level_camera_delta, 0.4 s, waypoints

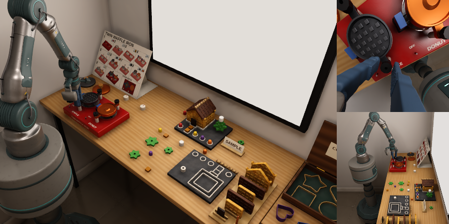R -483 1036 1340, -1 100 -1, 2 -1 -100, 34. Base. Camera 1139, 0 63 77, 100 0 0

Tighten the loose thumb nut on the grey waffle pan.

R513500507501393500500 B500500500
